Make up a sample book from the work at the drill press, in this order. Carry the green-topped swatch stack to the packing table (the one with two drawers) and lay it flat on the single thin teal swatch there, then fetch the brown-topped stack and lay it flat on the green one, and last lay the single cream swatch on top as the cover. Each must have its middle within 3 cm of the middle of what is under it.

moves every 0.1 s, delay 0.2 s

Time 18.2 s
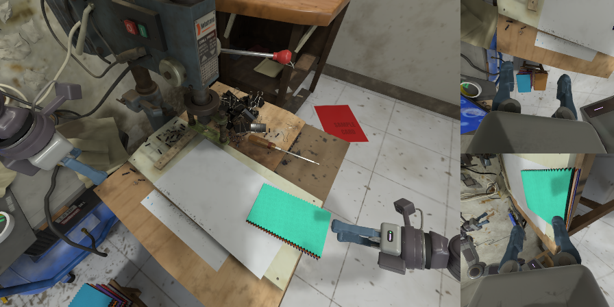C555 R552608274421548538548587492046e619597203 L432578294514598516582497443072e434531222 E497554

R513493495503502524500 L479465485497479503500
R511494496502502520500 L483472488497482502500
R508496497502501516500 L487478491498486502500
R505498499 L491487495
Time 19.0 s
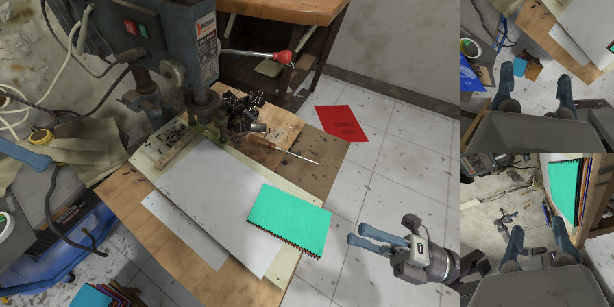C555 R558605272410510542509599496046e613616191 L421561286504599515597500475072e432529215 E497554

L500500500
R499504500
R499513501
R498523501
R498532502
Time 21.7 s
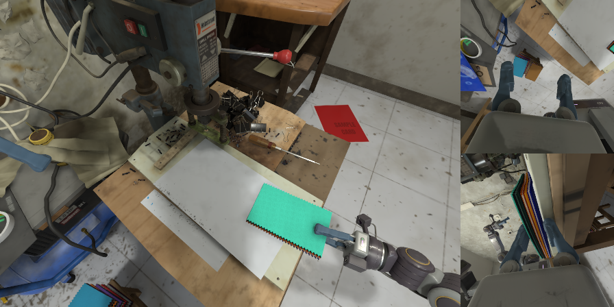C555 R546625278410510542509599495020e613618196 L421561286504599515597500475072e432529215 E497554

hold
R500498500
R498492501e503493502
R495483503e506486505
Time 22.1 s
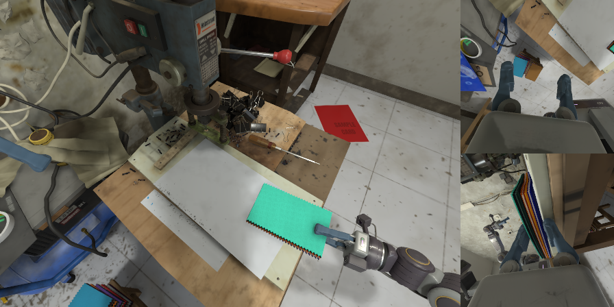C555 R546625278410510542509599495020e613618197 L421561286504599515597500475072e432529215 E497554

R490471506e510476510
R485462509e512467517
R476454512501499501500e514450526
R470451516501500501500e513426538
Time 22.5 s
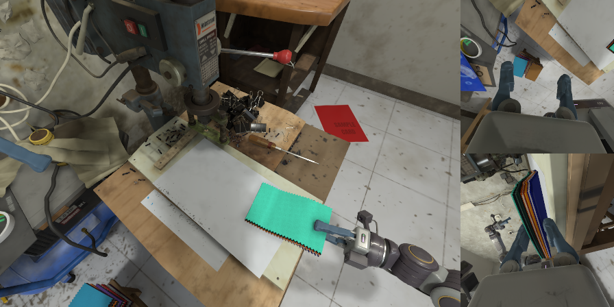C555 R545619280410511542509599495020e615614198 L421561286504599515597500475072e432529215 E497554

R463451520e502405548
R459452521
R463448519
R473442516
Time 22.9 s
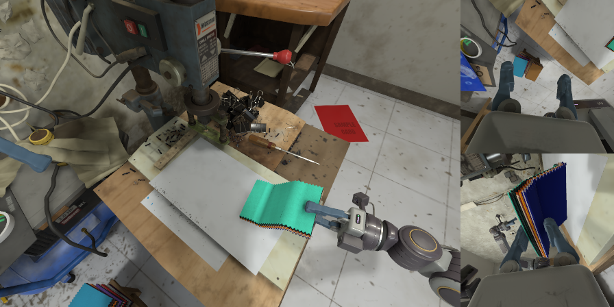C555 R533602286410511542510599495023e618584213 L421561286504599515597500475072e432529215 E497554

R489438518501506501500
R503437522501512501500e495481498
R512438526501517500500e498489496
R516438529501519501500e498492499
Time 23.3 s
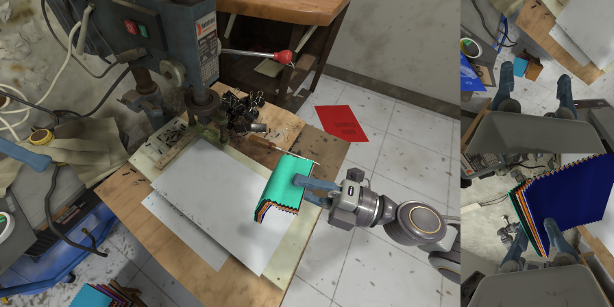C555 R527583292412511546509599495023e614570219 L421561286504599515597500475072e432529215 E497554

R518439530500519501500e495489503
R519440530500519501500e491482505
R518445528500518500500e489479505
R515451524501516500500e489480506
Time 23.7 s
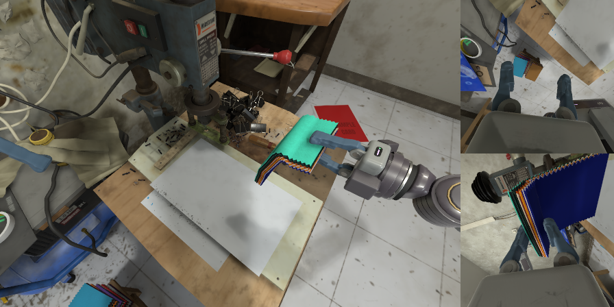C555 R533563302423511563508599493021e612567219 L421561286504599515597500475072e432529215 E497554

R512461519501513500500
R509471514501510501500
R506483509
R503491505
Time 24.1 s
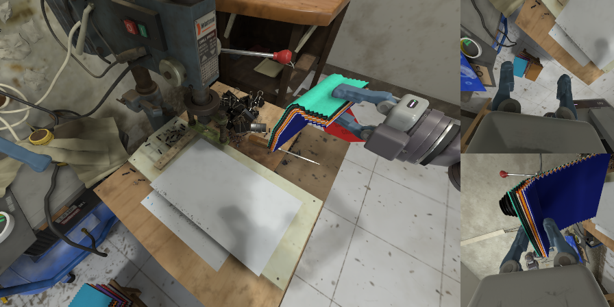C555 R537551308433510573507599492021e609561220 L421561286504599515597500475072e432529215 E497554

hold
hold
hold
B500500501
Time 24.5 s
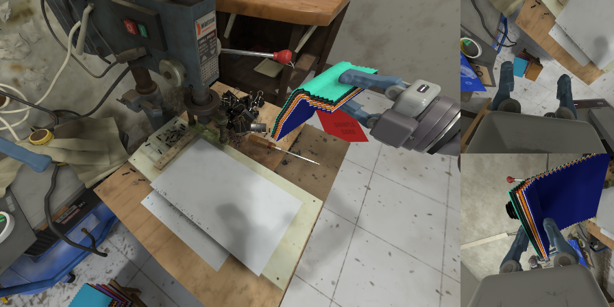C555 R538547309435510576506600492021e608559221 L421561286504599515597500475072e432529215 E497554

B498502507
B493507519
B488512533
B483517547
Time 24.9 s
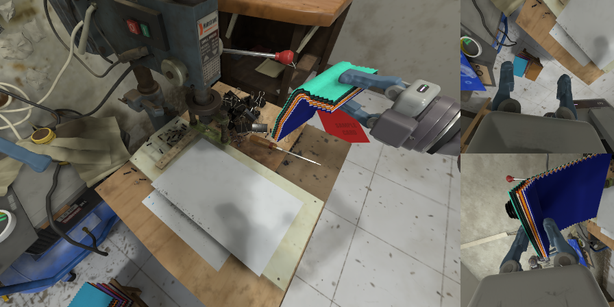C555 R538547310435510576506600492021e607559221 L422562286504599515597500475072e432529214 E497554

B480520558
B476523567
R500500499 B474525573
B473527577
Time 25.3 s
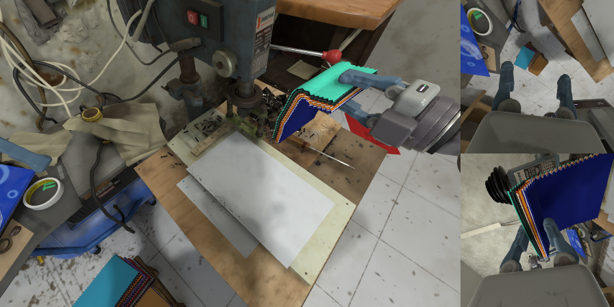C555 R538547310435510576506600492021e608559221 L421561286504599515597500475072e432529215 E497554

B473527578
B473526576
B474524570
B477522563
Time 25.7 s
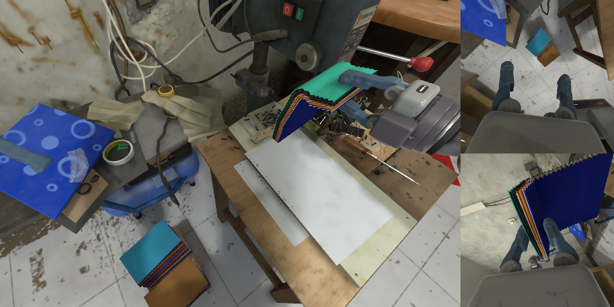C555 R537547309435510576506600492021e608559221 L421561286504599515597500475072e433529215 E497554

B481518553
B486514542
B491510528
B496505514
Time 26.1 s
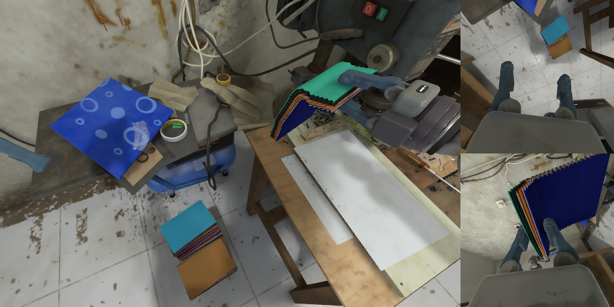C555 R537548309436510576506600492021e608559221 L421561286504599515597500475072e433529215 E497554

B499504508
B499507515
B497515529
B495522544
